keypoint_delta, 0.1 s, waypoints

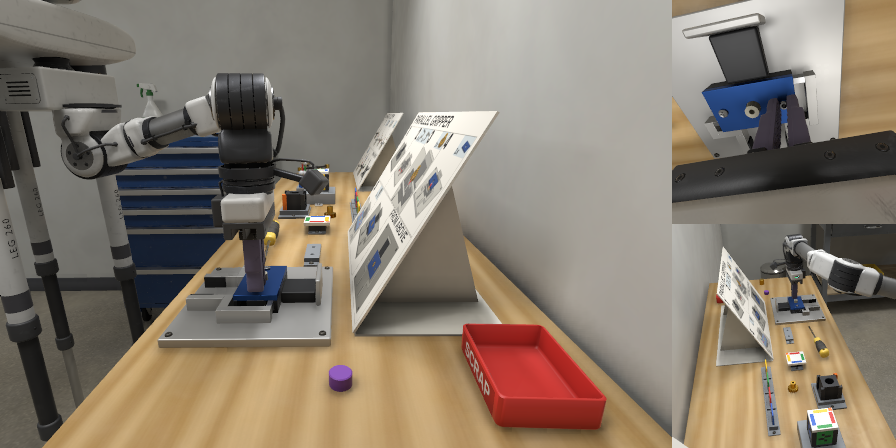R -109 210 465, 0 100 -1, 5 -1 -100, 9. Base. Camera 1065, 0 28 96, 100 1 0

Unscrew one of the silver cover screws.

R500500499488501488507501512
